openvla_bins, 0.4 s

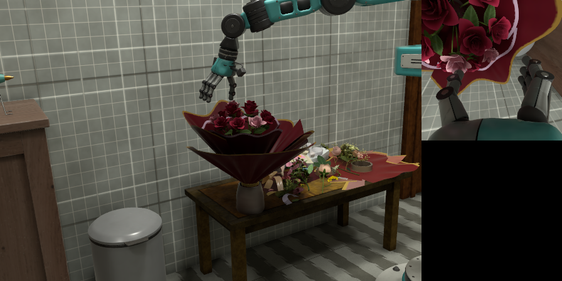R 25 -142 1307, -21 91 35, -76 7 -64, 96, tips 0 -56 122, 19 54 123, 0 54 123, -19 54 123. Camera 604, -6 -97 -25

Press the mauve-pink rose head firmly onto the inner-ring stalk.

128 130 128 128 128 128 229 128 128 128 128 128 128 128 128 128 128 128 128
